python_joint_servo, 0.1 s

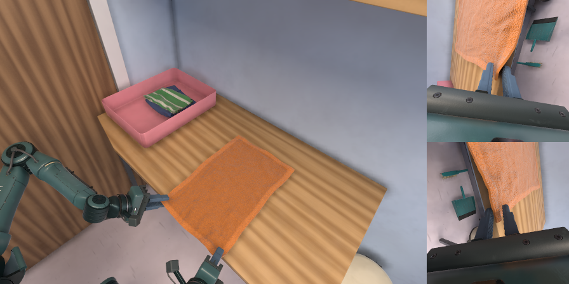R joints 119 49 -122 132 -147 53 11, 501 -125 778, 82 27 -50, 52 0 85, 18. L joints 103 53 -103 133 -145 62 0, 497 124 778, 82 -25 -51, -53 0 -85, 18. Torso joints 105. Base. Camera 330 -259 1475, 50 48 -72, 70 -71 2
right.servo_j([2.082, 0.862, -2.126, 2.305, -2.570, 0.929, 0.193])
right.gripper.move(0.018)
left.servo_j([1.799, 0.924, -1.800, 2.315, -2.524, 1.078, 0.004])
left.gripper.move(0.018)
torso.move(0.105)
base.move(0.000, 0.000, 0.000)

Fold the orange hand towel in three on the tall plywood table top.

right.servo_j([2.076, 0.859, -2.125, 2.307, -2.577, 0.937, 0.201])
right.gripper.move(0.012)
left.servo_j([1.796, 0.927, -1.802, 2.320, -2.530, 1.080, 0.008])
left.gripper.move(0.013)
